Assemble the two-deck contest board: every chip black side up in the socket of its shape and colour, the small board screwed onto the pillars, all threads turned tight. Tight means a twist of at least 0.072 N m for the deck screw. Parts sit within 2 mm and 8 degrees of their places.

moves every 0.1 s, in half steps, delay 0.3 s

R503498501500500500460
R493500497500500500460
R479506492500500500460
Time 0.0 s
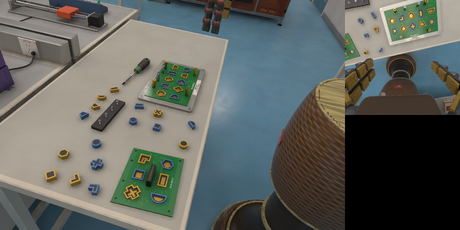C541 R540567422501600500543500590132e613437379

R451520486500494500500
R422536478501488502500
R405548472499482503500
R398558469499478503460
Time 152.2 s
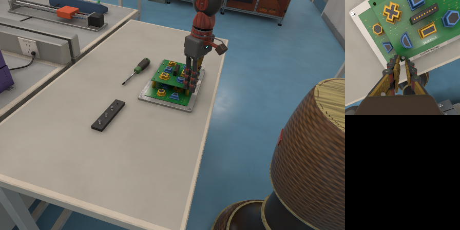C541 R532621422500600500564500577013e582463396

R462506522
R472504504
R508500479
R540492463
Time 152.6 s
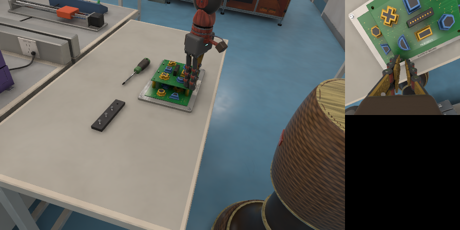C541 R529621426500600500563500577013e580464398

R547494473
R528494496
R493498526
R467502535
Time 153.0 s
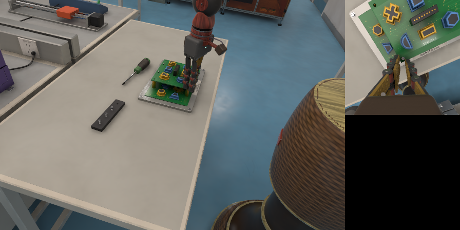C541 R532621422500600500564500577013e581463395

R461504524
R472504504
R508502479
R542492462
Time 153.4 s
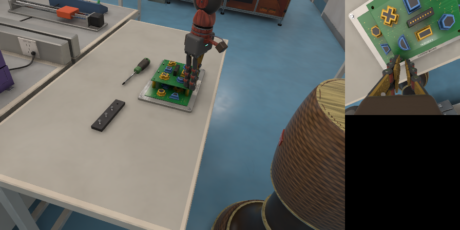C541 R527621427500600499563500577013e579465398

R547494470
R527494497
R493498526
R466502536
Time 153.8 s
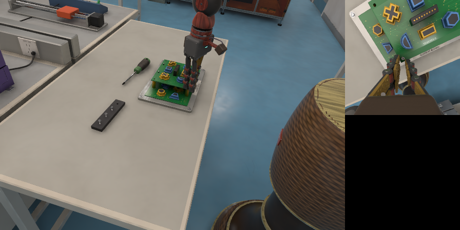C541 R532621422500600500564500577013e581463395

R461504524
R471502506
R501502490
R519496486
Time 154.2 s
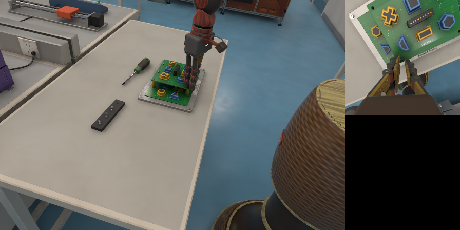C541 R527621427500600499563500577013e579465398

R522496486
hold
hold
hold
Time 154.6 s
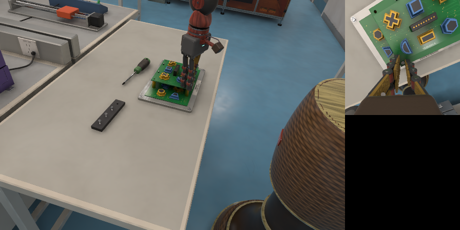C541 R528621425501600500564500577013e580465397

hold
R504498502500490500500
R507498503500482500487
hold
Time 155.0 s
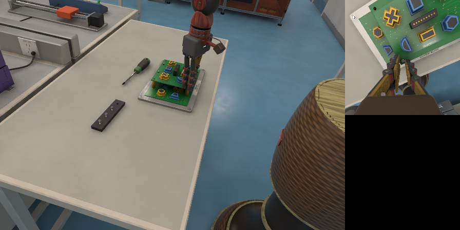C541 R528622425501600500564500577013e579465397

R503498501500496500500
hold
hold
hold
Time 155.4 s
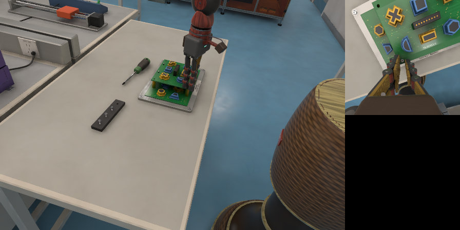C541 R529622425501600500557500582012e580465397

hold
hold
R503498501500506500500
R500498500500542500500
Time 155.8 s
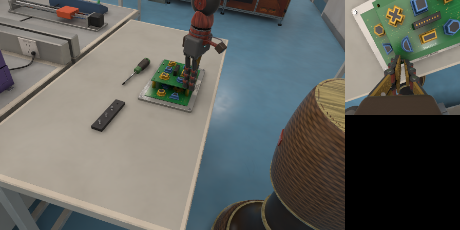C541 R529622425501600500557500582008e579465397

R499498498500584500500
R498498497500604500500
R497498499501600502500
R500498500499564503500
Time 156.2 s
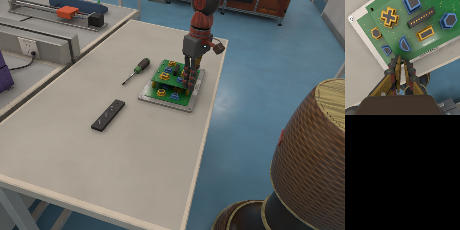C541 R528622425501600500579499562007e579465397

R502498499498526501500
hold
hold
R503498501500498500510
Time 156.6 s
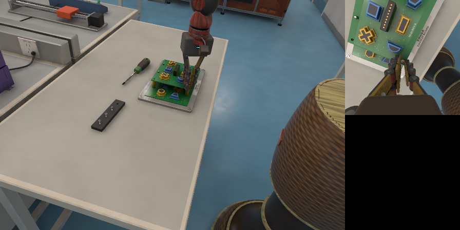C541 R527622425500600499598500518007e579465397

R503498501500498500505
hold
hold
R502496499
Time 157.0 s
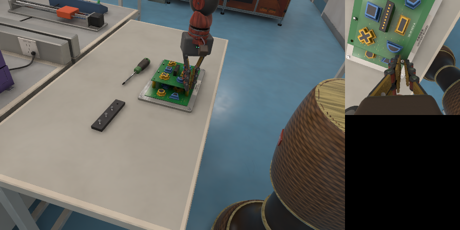C541 R527622425501600499598499518008e579465397

R502488499
R498478497500500500504
R476470489500504500500
R449468475500508500500
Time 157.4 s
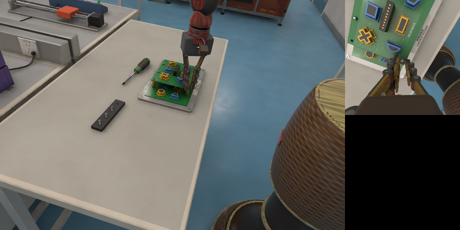C541 R528621425501600499598499518013e579465397

R420474463500514500500
R400484454500520500500
R394494451500524500500
R394498451499524503500
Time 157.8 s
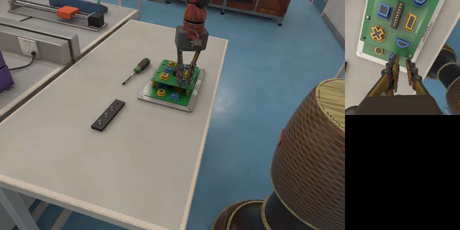C541 R517615420501600500599499513017e577464393

R396502452499524503500
R396504452499526503500
R396512452499526503500
R398518453499524503500
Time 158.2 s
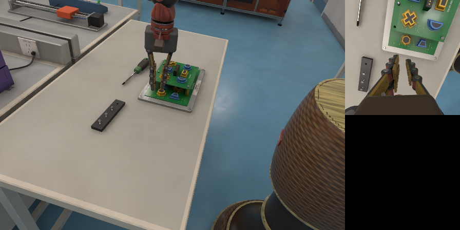C541 R494616410501600500600499495017e565471387

R405526458499522503500
R417532462499518503500
R444534474499512503500
R473530486
